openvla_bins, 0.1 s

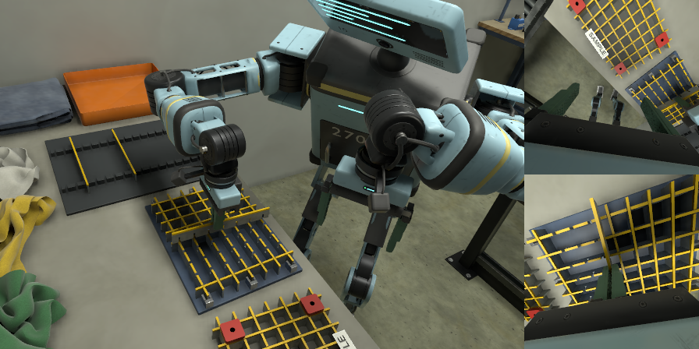R -100 107 910, -11 79 60, -45 -58 68, 3. L 157 93 683, -10 79 61, -90 -33 28, 110. Base. Camera 730, 10 -79 -61

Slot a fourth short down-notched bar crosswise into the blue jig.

130 130 127 128 126 126 0 128 128 128 128 128 128 255 128 128 128
